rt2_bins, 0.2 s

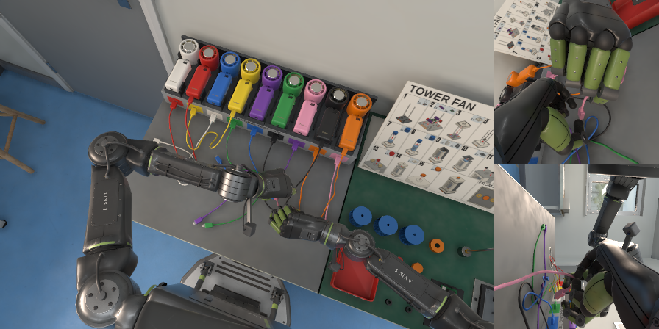R 357 -25 98, 55 68 -49, -59 73 34, 0, tips 18 39 106, 19 53 107, 7 44 64, -10 42 57, -22 41 52. L 398 -6 70, 12 3 -99, -47 88 -3, 10, tips 17 -29 106, 17 -65 108, 6 -43 74, -10 -40 66, -21 -39 60. Base. Camera 176 1 951, 30 10 -95, 35 -94 1

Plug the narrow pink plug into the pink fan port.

0 128 128 128 128 128 128 255 128 128 128 128 128 128 128 128 128 128 128 128 128 128 128 123 126 125 128 128 128 227 128 128 128 128 128 128 128 128 128 128 128 128 128 128 128 128 128 128
